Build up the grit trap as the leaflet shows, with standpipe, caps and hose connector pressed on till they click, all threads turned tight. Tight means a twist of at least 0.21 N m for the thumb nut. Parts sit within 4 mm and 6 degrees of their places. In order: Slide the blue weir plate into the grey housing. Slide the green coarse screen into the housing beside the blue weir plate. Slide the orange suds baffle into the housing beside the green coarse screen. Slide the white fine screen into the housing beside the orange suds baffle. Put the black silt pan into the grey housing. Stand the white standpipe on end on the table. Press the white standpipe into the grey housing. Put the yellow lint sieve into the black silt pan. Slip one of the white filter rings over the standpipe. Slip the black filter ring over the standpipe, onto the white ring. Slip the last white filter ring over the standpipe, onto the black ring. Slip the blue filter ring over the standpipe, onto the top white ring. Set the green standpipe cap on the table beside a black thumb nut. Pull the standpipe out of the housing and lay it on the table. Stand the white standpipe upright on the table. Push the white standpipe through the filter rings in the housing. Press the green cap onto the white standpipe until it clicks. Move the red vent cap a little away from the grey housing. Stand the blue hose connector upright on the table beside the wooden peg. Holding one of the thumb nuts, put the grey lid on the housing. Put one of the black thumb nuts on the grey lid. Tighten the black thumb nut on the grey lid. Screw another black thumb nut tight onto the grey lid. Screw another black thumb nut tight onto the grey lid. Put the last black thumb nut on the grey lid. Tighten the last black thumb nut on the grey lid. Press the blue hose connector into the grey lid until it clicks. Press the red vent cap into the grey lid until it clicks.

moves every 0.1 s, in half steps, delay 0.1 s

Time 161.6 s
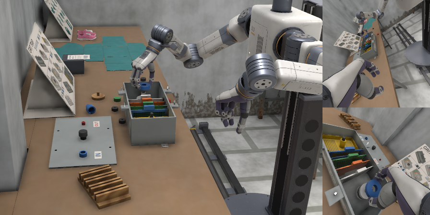C524 R484660669500600500423500437049t515513624i524576626m506576625r490543556l478542551e538652747 L554635527500600500544500410035t515478625i524429625m506428626r490460566l479461559e639600522

Rt500519497m501491497
hold
hold
hold
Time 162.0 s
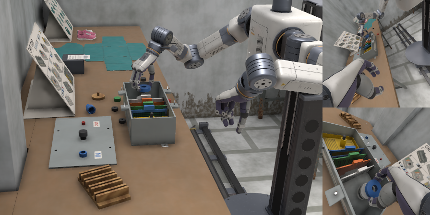C524 R484662669500600500423500437048t514513624i524576626m507576625r490543556l478542551e538652748 L554635527499600500544500410035t515478625i524429625m506428626r490460566l479461559e639600522

R500500500
R499504498501500502500
R499508496503500503500
R499510496
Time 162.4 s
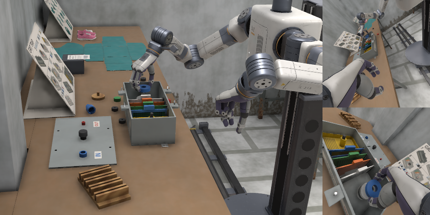C524 R483662669499600501423500437048t514513624i524576626m507576625r490543556l478542551e538653747 L554635527500600500544500410035t515478625i524429625m506428626r490460566l479461559e639600522

R499510498
R500510500
R501510502
R501510502
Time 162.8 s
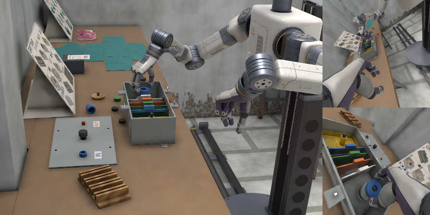C524 R483664669499600501423500436048t514513624i524576626m507576625r490543556l478542551e539653747 L554635527500600500544500410035t515478625i524429625m506428626r490460566l479461559e639600522

R500512500t502519498m499490498
R500510500
R500510500
R500510500
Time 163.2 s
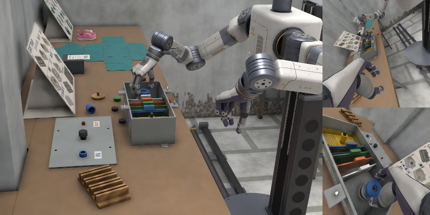C524 R483666669499600501423500437049t514513625i524576626m506576625r490543556l478542551e540654748 L554635527499600500544500410035t515478625i524429625m506428626r490460566l479461559e639600522

R500510500
R500510500
R500510500
R500510500
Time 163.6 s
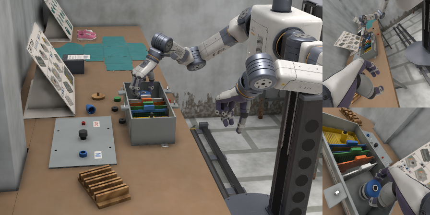C524 R483669669499600501423500436048t515513625i524576626m506576625r490543556l478542551e541655748 L554635527499600500544500410035t515478625i524429625m506428626r490460566l479461559e639600522

R500510500
hold
hold
hold
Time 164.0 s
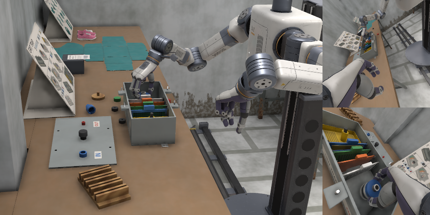C524 R483670669499600501423500436048t515513625i524576626m506576625r490543556l478542551e542655748 L554635527499600500544500410035t515478625i524429625m506428626r490460566l479461559e639600522

Rt501510499i499495499m500495499
Rt499500500i500499500m500499500
Rt500498500i500502500m500502500
Rt500496500i500504500m500504500
Rt500492500i500512500m500511500r500499502l500499501
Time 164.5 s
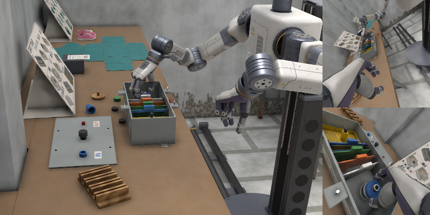C524 R483670669499600501423500437054t514510625i524578626m506578625r490543556l478542551e542655748 L554635527499600500544500410035t515478625i524429625m506428626r490460566l479461559e639600522

Rt501493500i500510500r500497503l501497503
Rt501498500i500506500r500498506l501498505
Rr500499504l500499503
Rt500502500r500500503l500500502
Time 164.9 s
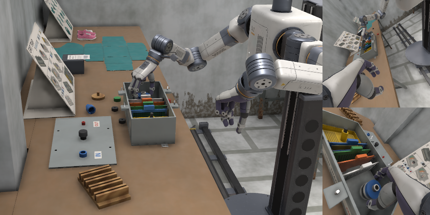C524 R483670669499600501423500437068t515504625i524588626m506588625r490540561l479539555e542655748 L554635527499600500544500410035t515478625i524429625m506428626r490460566l479461559e639600522

Rr500500502l500500502
Rr500500502
Rr500500502
Rr500500502l500500502
Rr500500502
hold
Rl501500501
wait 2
R500480500
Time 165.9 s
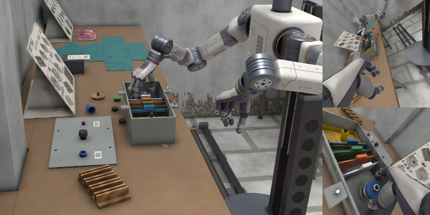C524 R483670669499600501423500437067t515506625i524588626m506588625r490540566l479539559e542655748 L554635527499600500544500410035t515478625i524429625m506428626r490460566l479461559e639600522

R498460501
R495438504
R489426509500498500500
R470434526500492500500
